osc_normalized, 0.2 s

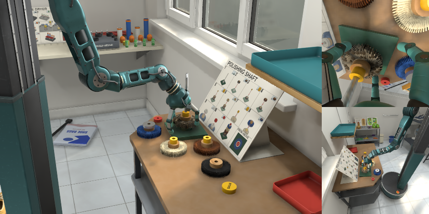R 425 277 58, 7 14 -99, -100 -3 -8, 113, tips 0 -66 152, 54 31 152, -57 33 152. Base. Camera 578 -1120 749, -15 90 -40, 99 16 0

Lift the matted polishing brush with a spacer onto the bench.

[0.000, 0.000, 0.000, 0.000, 0.000, 0.000, -0.50, 0.000, -0.072, -0.001, -0.036, -0.021, 0.000, -0.055, 0.026, -0.002, 0.000, 0.000, 0.000]
